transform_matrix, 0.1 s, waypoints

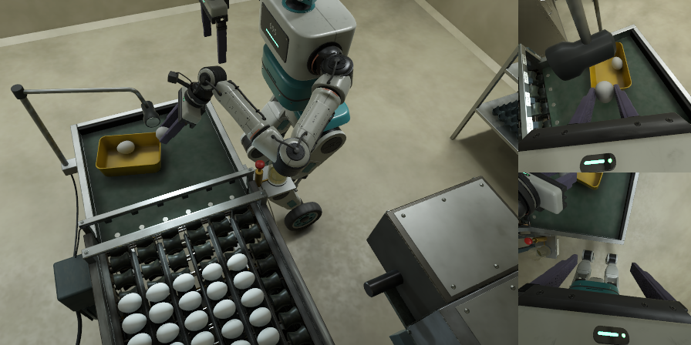R 337 -18 312, 0 0 -100, 0 -100 0, 128. L 560 138 156, 59 -14 -79, -27 -96 -3, 44. Camera 625 925 1047, -26 -51 -82, -92 39 5
right matrix: 1.000 0.000 0.001 0.337 0.000 -1.000 0.000 -0.018 0.001 0.000 -1.000 0.312; gripper: 0.128
left matrix: 0.760 -0.268 0.592 0.560 -0.229 -0.963 -0.142 0.138 0.608 -0.027 -0.794 0.156; gripper: 0.044

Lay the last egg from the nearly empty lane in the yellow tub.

right matrix: 1.000 0.000 0.000 0.338 0.000 -1.000 0.001 -0.018 0.000 -0.001 -1.000 0.312
left matrix: 0.733 -0.292 0.614 0.586 -0.246 -0.956 -0.161 0.100 0.634 -0.033 -0.773 0.122; gripper: 0.043
